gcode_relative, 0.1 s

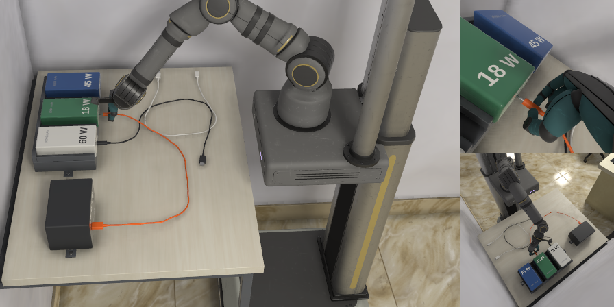R 564 -136 42, 29 0 -96, 2 -100 0, 1, tips 15 28 90, 16 46 92, 6 37 56. Base. Camera 413 1276 1281, -10 -71 -70, -99 9 5

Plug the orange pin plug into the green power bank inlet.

G91 G1 X1.0 Y-0.4 Z0.0 A0.0 B0.0 C0.0 S0.1
